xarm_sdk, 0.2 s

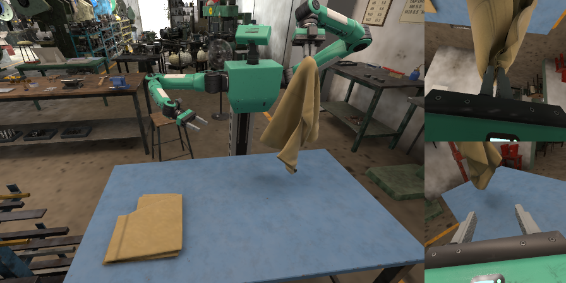R 405 -348 1053, 55 80 -26, 82 -57 0, 68. L 558 70 1389, 63 -11 -77, 13 99 -3, 7. Base. Camera 1361 -388 1564, -84 8 -54, 11 99 -1
right.set_servo_cartesian([405.3, -348.0, 1052.9, -179.3, -75.0, 54.6])
right.set_gripper_position(529)
left.set_servo_cartesian([558.3, 70.2, 1388.7, -177.8, 39.9, 173.9])
left.set_gripper_position(53)
base.move(0.0, 0.0, 0.0)

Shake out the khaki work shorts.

right.set_servo_cartesian([413.7, -337.6, 1051.6, -180.1, -75.7, 54.0])
right.set_gripper_position(525)
left.set_servo_cartesian([564.5, 63.1, 1386.9, -172.9, 38.8, 182.0])
left.set_gripper_position(44)
base.move(-0.1, -0.1, 0.0)
